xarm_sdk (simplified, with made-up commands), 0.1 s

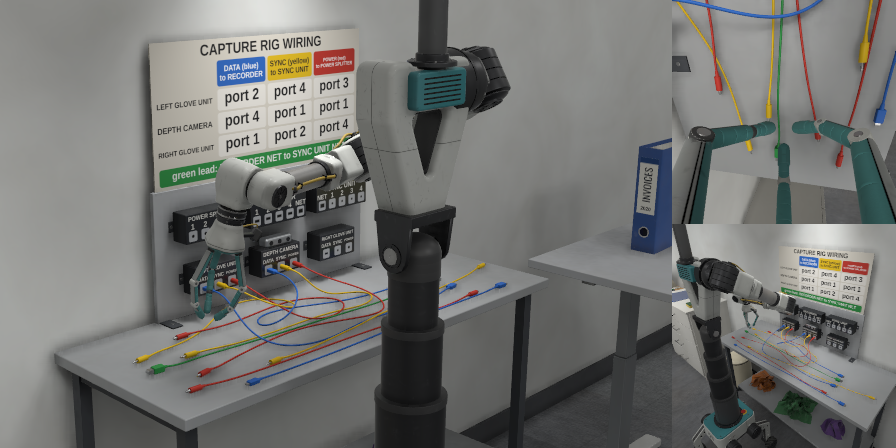R 406 172 110, 18 15 -97, -86 50 -8, 24, tips 0 -19 199, 16 9 199, -16 9 200. Base. Camera -1193 1428 843, 68 -69 -26, -71 -70 1
arm.set_servo_cartesian([406.0, 172.0, 110.2, -175.3, 12.8, -119.3])
arm.set_gripper_position(115)
arm.move_thumb(0.0, -18.6, 199.3)
arm.move_index(15.7, 9.1, 199.5)
arm.move_middle(-15.7, 8.8, 199.5)
base.move(0.0, 0.0, 0.0)

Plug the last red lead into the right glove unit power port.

arm.set_servo_cartesian([367.4, 213.6, 105.6, -174.0, 13.3, -107.5])
arm.move_thumb(0.0, -18.0, 199.3)
arm.move_index(16.0, 9.3, 199.6)
arm.move_middle(-15.5, 8.7, 199.3)
